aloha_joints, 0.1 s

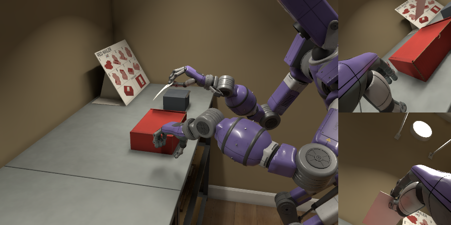R joints 53 12 -18 119 -29 -42 40, 641 -136 998, 90 0 -43, 43 -7 90, 0, tips 16 43 123, 22 53 124, 4 54 125, -12 48 121. L joints 77 51 -39 98 71 -47 -8, 623 188 868, 27 -21 -94, -75 57 -34, 51, tips 15 -14 125, 21 -79 126, 4 -80 126, -12 -80 122. Torso joints 330. Base. Camera 543 1144 1385, 8 -92 -37, -100 -8 0
[1.342, 0.889, -0.688, 1.708, 1.235, -0.828, -0.133, 0.53, 0.015, -0.014, 0.125, 0.021, -0.079, 0.126, 0.004, -0.080, 0.126, -0.012, -0.080, 0.122, 0.919, 0.205, -0.317, 2.071, -0.507, -0.730, 0.701, 0.00, 0.016, 0.043, 0.123, 0.022, 0.053, 0.124, 0.004, 0.054, 0.125, -0.012, 0.048, 0.121, 0.330, 0.000, 0.000, 0.000]

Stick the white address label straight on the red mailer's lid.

[1.343, 0.890, -0.687, 1.708, 1.237, -0.827, -0.134, 0.52, 0.015, -0.014, 0.125, 0.022, -0.080, 0.126, 0.004, -0.080, 0.125, -0.012, -0.080, 0.122, 0.961, 0.135, -0.452, 1.955, -0.788, -0.712, 0.899, 0.00, 0.018, 0.064, 0.112, 0.020, 0.039, 0.118, 0.005, 0.048, 0.122, -0.012, 0.047, 0.121, 0.330, 0.000, 0.000, 0.000]
